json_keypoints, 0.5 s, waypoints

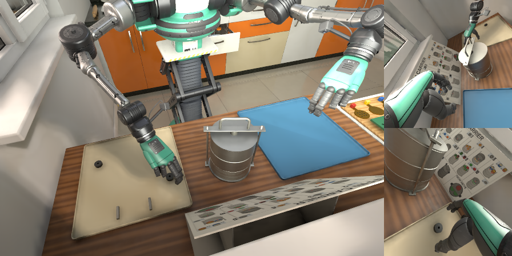R 598 -292 61, 1 0 -100, 91 40 1, 87, tips 15 -3 125, 24 98 126, 6 100 125, -10 40 66, -21 39 59. L 692 146 254, 0 -1 -100, -40 92 -1, 33, tips 15 -23 124, 24 -71 125, 6 -71 125, -10 -40 66, -21 -39 60. Base. Camera 987 -325 624, -68 22 -70, 35 94 -5
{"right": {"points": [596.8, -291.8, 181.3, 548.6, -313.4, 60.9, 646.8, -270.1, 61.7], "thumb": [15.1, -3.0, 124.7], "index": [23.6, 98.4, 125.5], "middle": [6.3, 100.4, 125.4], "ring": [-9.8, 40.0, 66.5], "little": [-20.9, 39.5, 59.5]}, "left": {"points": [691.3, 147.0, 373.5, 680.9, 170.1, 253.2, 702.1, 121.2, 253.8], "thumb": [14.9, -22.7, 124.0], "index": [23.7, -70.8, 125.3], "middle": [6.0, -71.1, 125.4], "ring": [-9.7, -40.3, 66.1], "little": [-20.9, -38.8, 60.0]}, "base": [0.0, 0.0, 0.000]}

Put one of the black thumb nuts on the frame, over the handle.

{"right": {"points": [596.4, -292.1, 173.3, 567.9, -304.7, 53.1, 626.9, -279.6, 53.5], "thumb": [15.1, 19.6, 124.6], "index": [23.6, 74.8, 125.4], "middle": [6.3, 77.0, 125.4], "ring": [-9.8, 40.1, 66.3], "little": [-20.6, 39.4, 59.1]}, "left": {"points": [691.4, 147.1, 373.4, 681.0, 170.4, 253.1, 702.4, 121.0, 253.8], "thumb": [14.9, -22.8, 124.0], "index": [23.6, -70.3, 125.4], "middle": [5.9, -71.1, 125.4], "ring": [-9.7, -40.3, 65.5], "little": [-20.7, -38.7, 60.0]}, "base": [-0.1, 0.0, 0.000]}
